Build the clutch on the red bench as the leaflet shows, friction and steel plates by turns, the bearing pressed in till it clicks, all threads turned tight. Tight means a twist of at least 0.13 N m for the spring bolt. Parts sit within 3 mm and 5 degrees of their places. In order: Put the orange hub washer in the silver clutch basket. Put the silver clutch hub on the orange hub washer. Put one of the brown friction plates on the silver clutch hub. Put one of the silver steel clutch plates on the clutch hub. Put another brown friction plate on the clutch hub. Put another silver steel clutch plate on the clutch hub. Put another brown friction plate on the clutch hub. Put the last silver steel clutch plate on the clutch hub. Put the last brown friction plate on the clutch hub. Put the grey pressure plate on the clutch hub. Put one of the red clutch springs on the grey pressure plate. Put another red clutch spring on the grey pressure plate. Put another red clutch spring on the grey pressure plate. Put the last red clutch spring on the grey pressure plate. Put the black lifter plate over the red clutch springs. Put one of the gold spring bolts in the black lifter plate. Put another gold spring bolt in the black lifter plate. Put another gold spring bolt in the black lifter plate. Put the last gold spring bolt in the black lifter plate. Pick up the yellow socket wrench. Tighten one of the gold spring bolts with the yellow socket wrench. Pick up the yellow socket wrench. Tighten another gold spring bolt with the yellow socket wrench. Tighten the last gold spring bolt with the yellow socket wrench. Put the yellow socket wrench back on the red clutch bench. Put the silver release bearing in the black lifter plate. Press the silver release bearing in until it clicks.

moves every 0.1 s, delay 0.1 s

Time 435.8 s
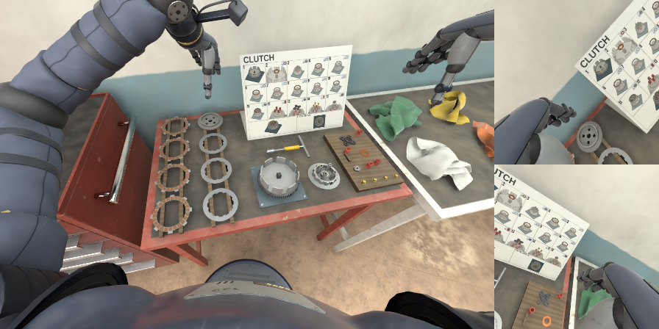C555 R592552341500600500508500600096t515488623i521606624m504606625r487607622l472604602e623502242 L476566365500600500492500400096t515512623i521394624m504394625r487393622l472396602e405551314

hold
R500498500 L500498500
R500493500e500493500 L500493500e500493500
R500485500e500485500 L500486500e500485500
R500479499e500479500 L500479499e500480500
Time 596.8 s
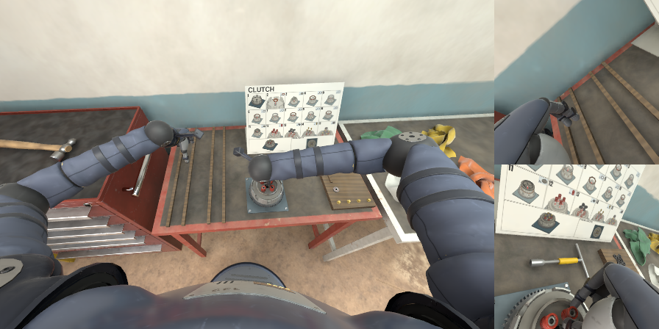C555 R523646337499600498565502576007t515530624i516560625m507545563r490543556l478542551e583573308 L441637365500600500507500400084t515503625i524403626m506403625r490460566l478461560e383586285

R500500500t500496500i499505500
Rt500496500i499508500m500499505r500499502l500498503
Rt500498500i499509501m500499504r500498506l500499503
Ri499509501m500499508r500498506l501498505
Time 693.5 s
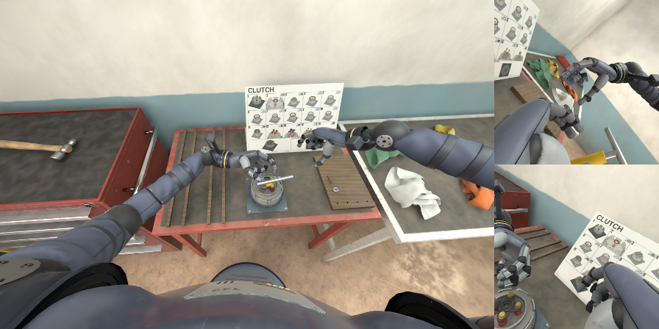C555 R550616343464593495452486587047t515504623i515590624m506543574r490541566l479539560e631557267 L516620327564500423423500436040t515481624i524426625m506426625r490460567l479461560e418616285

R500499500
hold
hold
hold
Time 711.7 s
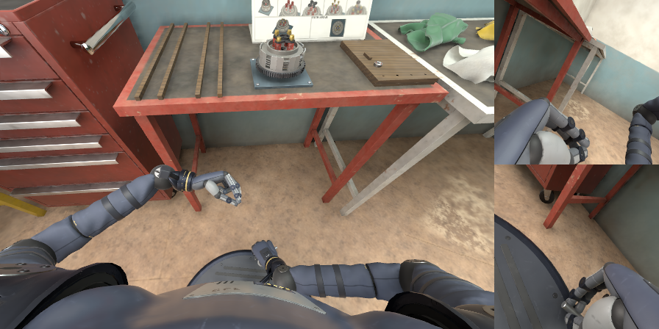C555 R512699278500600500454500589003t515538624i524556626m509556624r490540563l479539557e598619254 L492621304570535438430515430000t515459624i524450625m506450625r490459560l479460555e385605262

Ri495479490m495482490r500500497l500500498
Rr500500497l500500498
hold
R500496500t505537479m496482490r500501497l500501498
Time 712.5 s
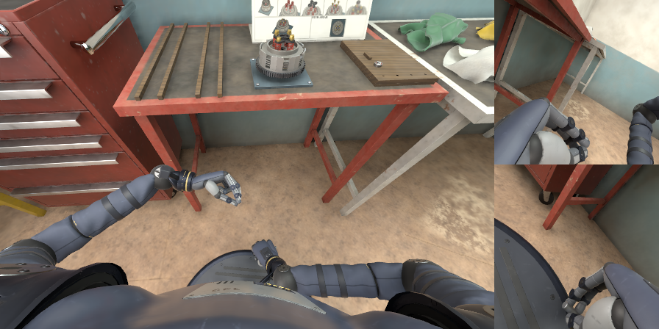C555 R512695278500600500454500589002t514538623i524555625m506556625r491541558l479540553e599618255 L492621304570535438430515430000t515459624i524450625m506450625r490459560l479460555e385605262

R500482500e505496502
R500488500t508536480i495482491m499481489r500502499l500501500e503497501
Re500499501
hold
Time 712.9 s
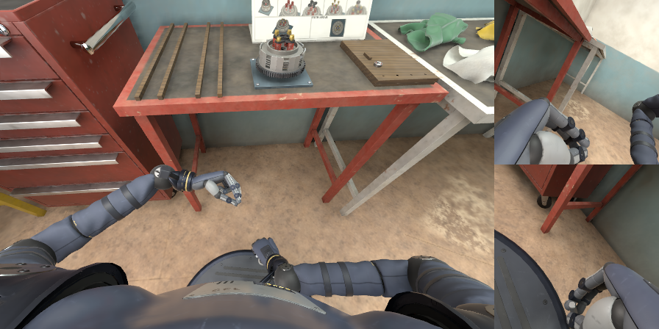C555 R512689278500600500454500589000t514539623i526552624m507556625r490542556l478542551e601617256 L492621304570535438430515430000t515459624i524450625m506450625r490459560l479460555e385605262

Ri493485493m498480489
R500499502501501500500 L500501501m500501499
R501497511502503502500 L500505506496499501500t500502500i500495501m500495500r500500501l500500501
R502494520503505505500 L500510512492497502500t500513501i502485502m501484501r500500503l500500502
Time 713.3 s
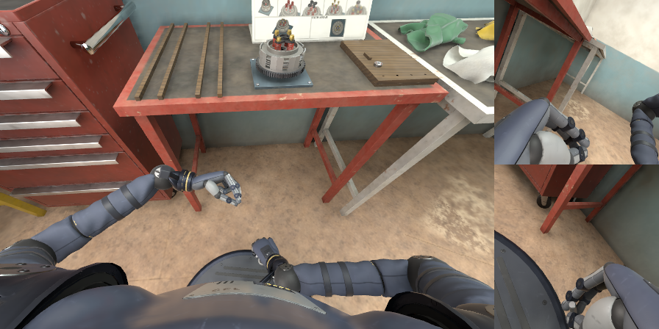C555 R512689279500600501455499589000t514540623i527549624m505557625r490543556l478542551e601617256 L492622305570535437430515430000t515459624i524450625m506450625r490459561l479460555e386605262

R504490526505507507500t508535480i493489494m500478487 L500514517490496503500t500521500i502480501m500482500r500500504l500500503
R506487526507507508500t508535480i495491496m499475485e509494498 L500516519488496504500i500481499m500481500r500500504
R508486525509507509500t506531482i495489495m500474484e511494496 L499517520487495504500l500500502
R510486523510507509500t505524485i494485493m500487493e511494492 L500517519487495504500t500504500
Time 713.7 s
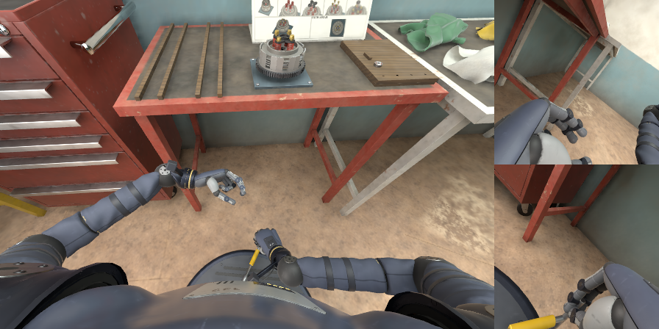C555 R513684290490599510464487592000t517555617i526547623m505544619r490543556l478542551e605614255 L492627312572528436434500425034t515478624i525429626m507429625r491460565l478460558e389607266

R512487520510507509500t503517489m500496499e511495488 L501517519488495504500
R512487518511507510500i496484492e510495487 L501518519488495504500l500501501
R511489514510506509500t505518489 L502516516489496504500
R507494507m500496498 L502509509
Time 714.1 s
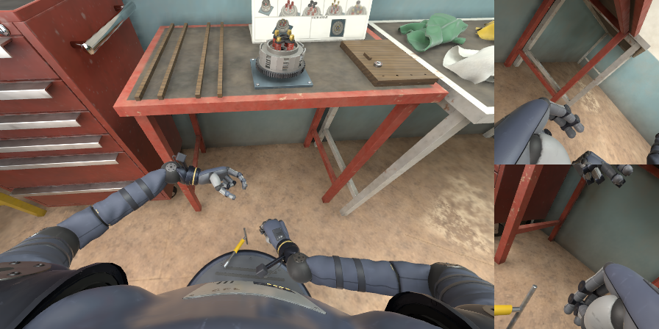C555 R517679299478594526477469592000t515558616i523547623m505540617r490543556l478542551e609612250 L492635320575520437440482422040t515481625i524426625m507425626r490460566l478461559e393608271

R502498502502501501500t505518488 L501502502498499501500l501500500
L500500499
Rt503511493i497488493m500499499r500501498l500501498
Rt502504498i498492495m499503501
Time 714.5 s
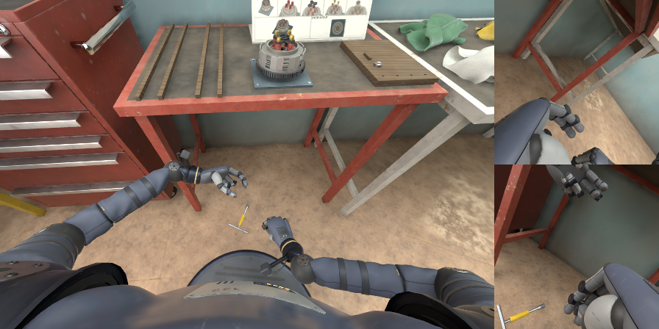C555 R519678300477593529479466592000t515558617i523547624m505540618r490543556l478542551e609612249 L493636321576518437441478422040t515481625i524426625m507425626r491460566l479461559e393609271

Rt501497502i501496498m499507504r500501498
Rt500489505i503500501m499511506r499501498l500501498
Rt499484506i502504502m500512505r499501500l500499500
Rm500511505r500499503l501498502
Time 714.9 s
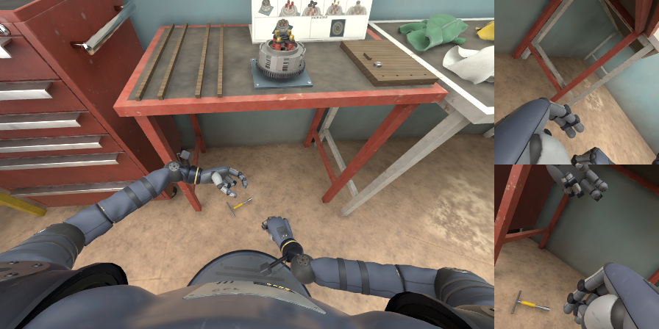C555 R519678300477593529479466592000t515557618i525548624m505543619r490544553l477543548e609612249 L493636321576519437441478422040t515481625i524426625m507425626r491460566l479461559e393608271

Rt497486505i501501501r500498504l501498504
Rr500498505l501499504
R499499502t496486505i501501501m499509505r500499502l501499501 L498498500
R494499512499498499500t496481505i501506502m499514506r500500502l501500501 L490492496
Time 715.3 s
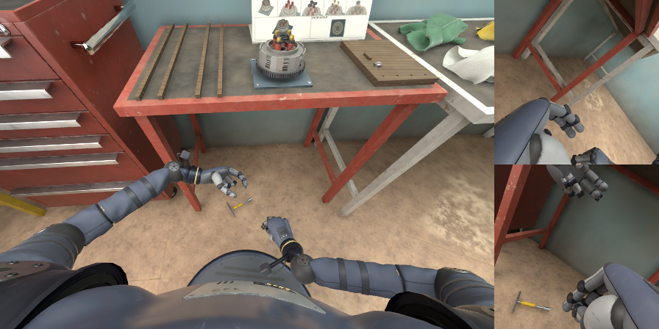C555 R518678300477593529479466592000t516555618i526549625m505544619r490542558l478541553e609612249 L493636321576519437441478422040t515481625i524426625m507425626r491460566l479461559e393608271

R487498524497497497500t495472505i502516502m498523506r500500502l500499502 L480484492
R479496536495495495500t495466505i502523502m498526505r500499507l500499506 L469475489
R475495543494494494500t497475503i502519501m501520502e478498546 L463469486
R473494547494494494500t500489501i500510499l501499504e474493551 L460467484
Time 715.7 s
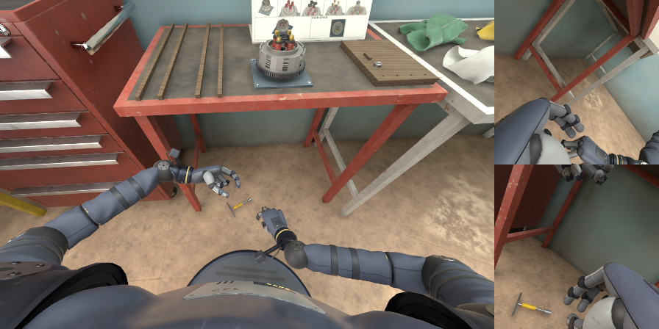C555 R512677312480595523472472592026t512527623i528567627m503568624r490541563l478540557e602613263 L483628318576519438441478422040t515481625i524426625m507425626r491460566l479461559e382600265

R473495548494493493500t502497501i498503499m502503501l501500502e471489551 L459466484
R473495548494493493500i497500499e469486549 L460466485
R473495548494494494500e466483547 L462469485
R472495548494494494500i498500499m501499500e463479545 L469475488
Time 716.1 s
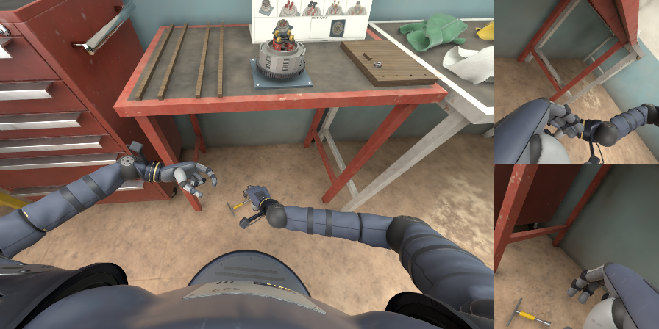C555 R501675332488598513461483590038t513520624i526573626m505573625r490541566l479539559e589607284 L466614311576519438442478422040t515481625i524426625m507425626r491460566l479461559e369583256

R473494548494493494500t501500500 L478482492
R473495546494493494500 L489491496
R475495544495494494500t501501500
R480496535496496495500t501501500i499499500
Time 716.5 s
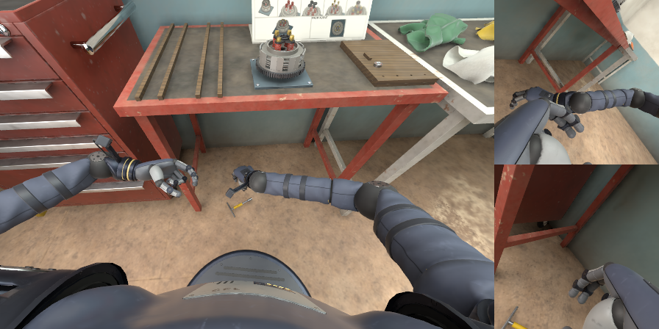C555 R488673354497600503450496587037t514521624i524573625m506573625r490541566l479539559e570597300 L458607308576519438441478422040t515481625i524426625m507425626r491460566l479461559e366575253

R486496525497497497500
R493498512
hold
R500500500
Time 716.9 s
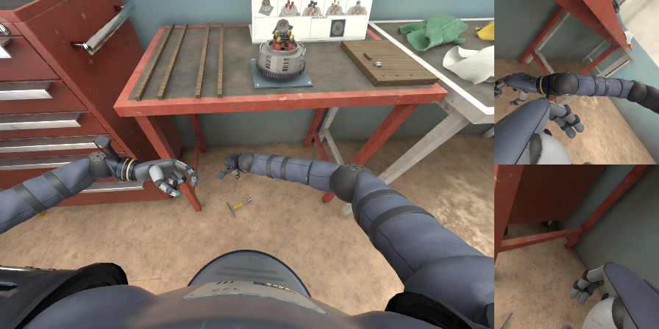C555 R484672360500600500448500585036t515521624i524572625m506573625r490541566l479539559e563594303 L458607308576519437441478422040t515481625i524426625m507425626r491460566l479461559e366575253

R500500500
hold
R500502500 L500502500
R500505500e499503502 L500505500e499504501
R500510500e500507502 L500509500e499508501
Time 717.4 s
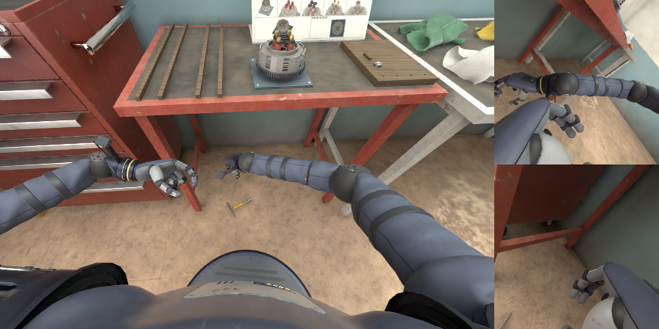C555 R484673361500600500448500585036t515521624i524572625m506573625r490541566l479539559e562594303 L458608308576519437441478422040t515481625i524426625m507425626r491460566l479461559e366575254

R500513500e500513501 L500513500e499513500
R500516500e500517500 L500516500e500517500
R500520499e500520500 L500520500e500520500
R500524499e499522499 L500523500e500523500
